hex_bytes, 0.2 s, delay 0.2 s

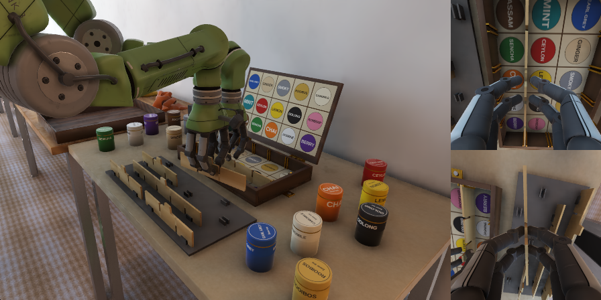R -34 311 635, 1 100 -1, -63 0 -78, 0, tips 18 -6 146, 18 8 146, -18 8 146, -18 -7 146. L 12 351 804, -2 100 -1, 78 2 63, 12, tips 18 14 147, 18 -14 146, -18 -14 146, -18 13 146. Base. Camera 1189, 0 39 92, 100 -1 0

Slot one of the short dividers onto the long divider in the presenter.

7F57998017FC7F872DFFF8008008008008008008008008008008008008E06667BB7ED7F97FFDC2800800800800800800800800800800800800800800800
